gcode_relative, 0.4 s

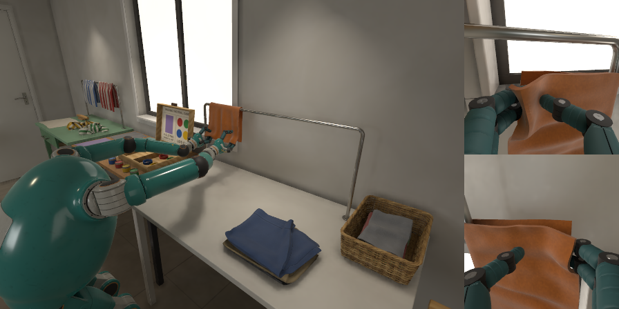R 851 -87 262, 96 1 27, 27 1 -96, 47, tips 0 -32 144, 12 32 146, -12 32 146. L 853 92 259, 96 3 27, -27 -3 96, 3, tips 0 6 136, 12 -14 141, -12 -14 141. Base. Camera -198 -1008 695, 70 61 -36, 66 -75 0

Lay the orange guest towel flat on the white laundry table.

T1 G91 G1 X2.0 Y0.0 Z-4.6 A0.0 B0.0 C0.0 S32.5
T1 M100 (thumb) 0.0 -2.5 2.3
T1 M100 (index) 0.0 2.7 1.5
T1 M100 (middle) 0.0 1.9 1.5
T2 G91 G1 X2.0 Y-0.2 Z-5.0 A0.0 B0.0 C0.0 S29.1
T2 M100 (thumb) 0.0 26.4 11.1
T2 M100 (index) 0.0 -19.3 6.2
T2 M100 (middle) 0.0 -19.2 6.1
